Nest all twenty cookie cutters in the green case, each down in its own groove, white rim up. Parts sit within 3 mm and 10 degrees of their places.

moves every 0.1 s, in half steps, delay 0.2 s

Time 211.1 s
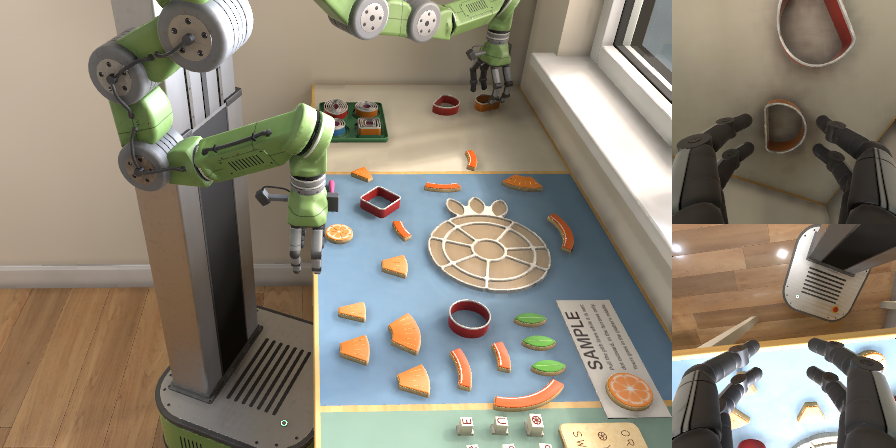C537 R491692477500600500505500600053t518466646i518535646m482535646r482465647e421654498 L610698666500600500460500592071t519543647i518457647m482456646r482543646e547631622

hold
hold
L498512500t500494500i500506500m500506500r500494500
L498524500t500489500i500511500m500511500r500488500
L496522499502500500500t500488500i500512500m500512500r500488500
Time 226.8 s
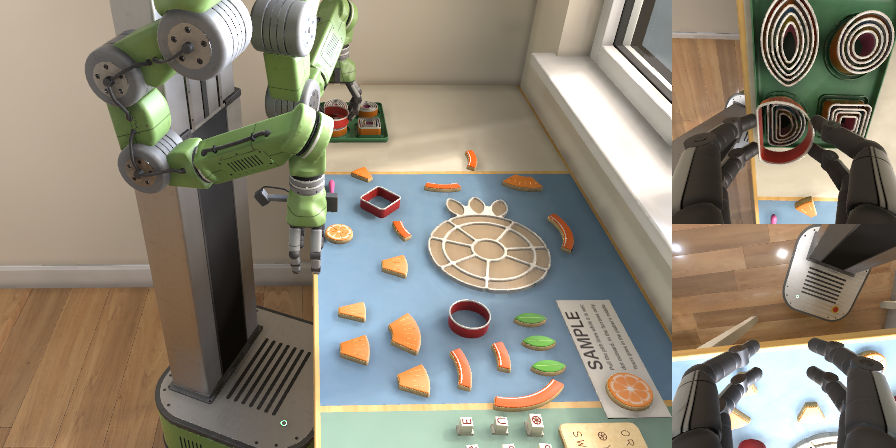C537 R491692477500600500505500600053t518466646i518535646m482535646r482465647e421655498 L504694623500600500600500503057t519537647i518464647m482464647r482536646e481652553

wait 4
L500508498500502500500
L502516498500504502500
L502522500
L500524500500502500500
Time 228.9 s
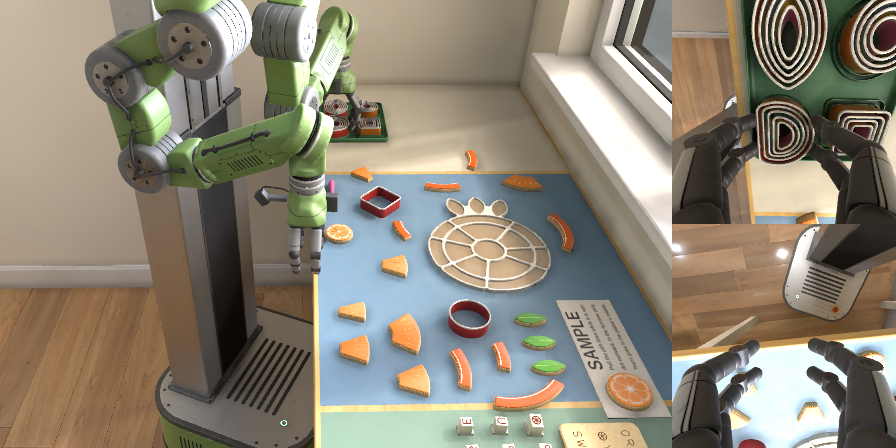C537 R491692477500600500505500600053t518466646i518535646m482535646r482465647e421655498 L504701623500600500600500503057t519537647i518464647m482464647r482536646e480656552

hold
L500502500t500498500i500503500m500503500r500497500
L500504500t500499500i500501500m500501500r500499500
Lt500501500i500499500m500499500r500501500
Lt500502500
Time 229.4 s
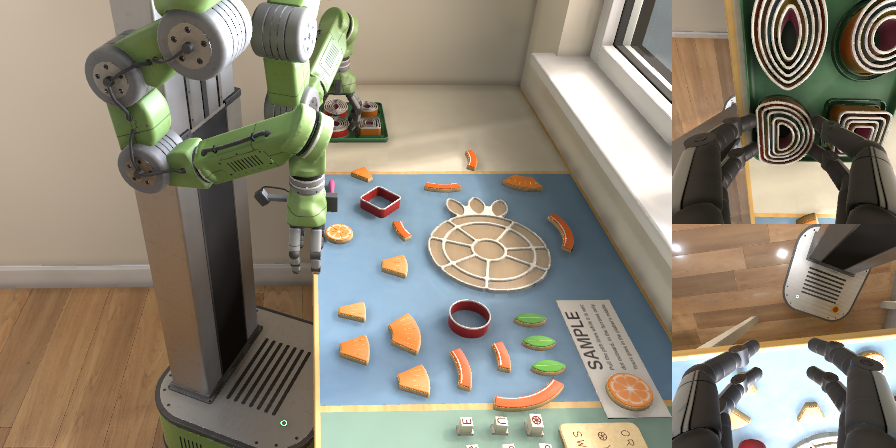C537 R491692477500600500505500600053t518466646i518535646m482535646r482465647e421655498 L504702623500600500600500502058t519537647i518463647m482463647r482536647e480656552

Lt500502500i500498500m500498500r500502500
L500496500t500503500i500497500m500497500r500503500
L500482500t500505500i500494500m500494500r500506500
L500468500
L500462502
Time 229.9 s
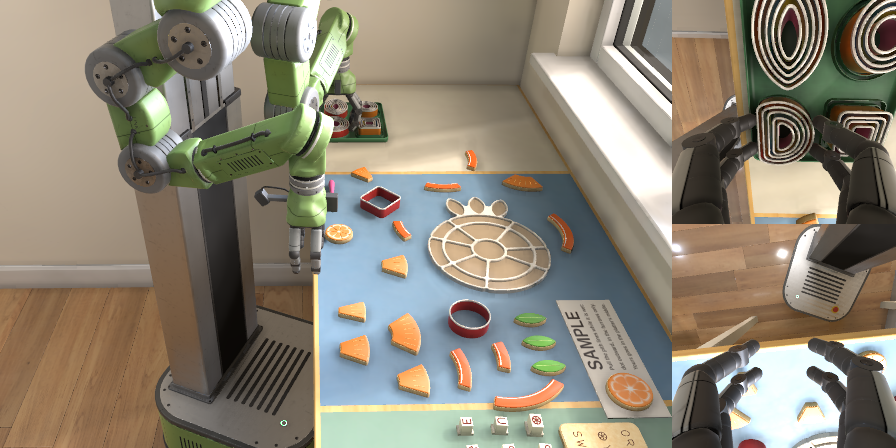C537 R491692477500600500505500600053t518466646i518535646m482535646r482465647e421655498 L504700623500600500600500502065t519541647i518460647m482460647r482540647e480655552

L502464500
L500474500
L500486500
hold
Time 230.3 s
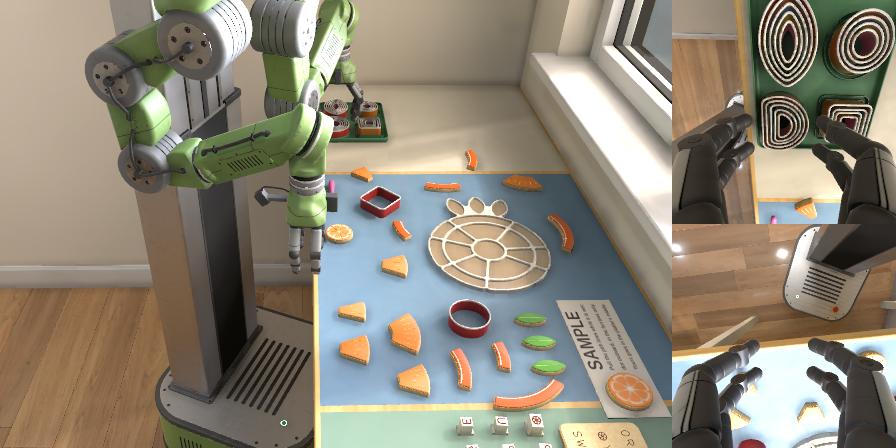C537 R491692477500600500505500600053t518466646i518535646m482535646r482465647e421655498 L504693623500600500600500502071t519543647i518457647m482457647r482543647e481652553

hold
hold
B499497504
B498488515
B496474531
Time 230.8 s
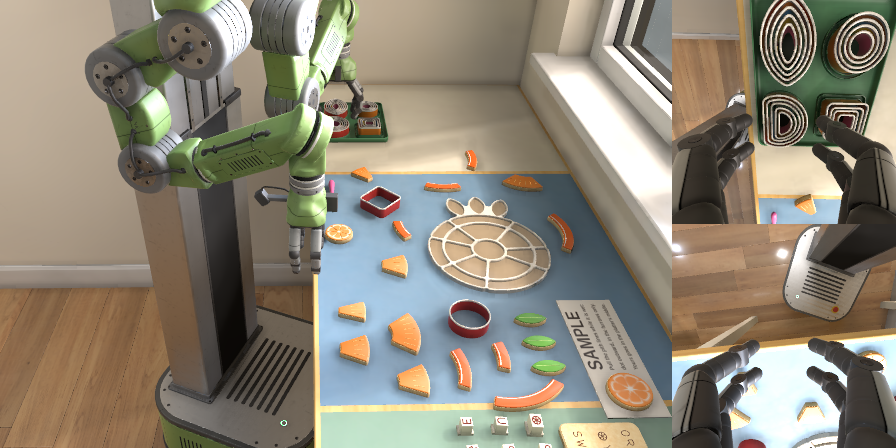C537 R491692477500600500505500600053t518466646i518535646m482535646r482465647e421655498 L504693623500600500600500503071t519543647i518457647m482457647r482543647e480651553

L497496495 B494461547
B493451559
B493444568
B493441571
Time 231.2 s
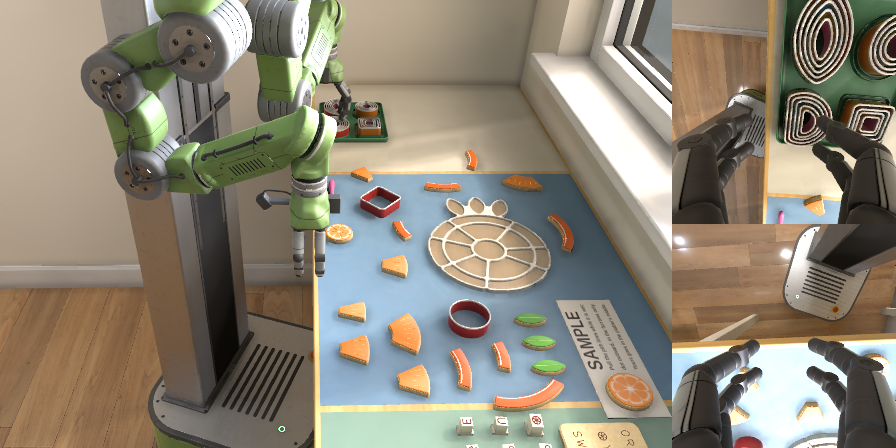C537 R492692472500600499495501600053t518466646i518535646m482535646r482465647e420655482 L490693619499600499599501513071t519543647i518457647m482457647r482543647e471651544

B493443570
B493448564
B494456555
B495467541
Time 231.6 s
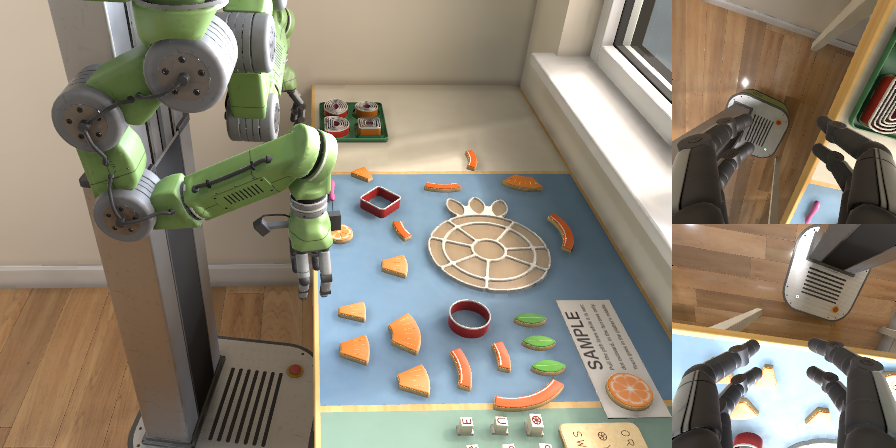C537 R493692458501600500475500597053t518466646i518535646m482535646r482465647e422655454 L462692601500600500595500533071t519543647i518457647m482457647r482543647e460651526

B497480526
hold
hold
hold
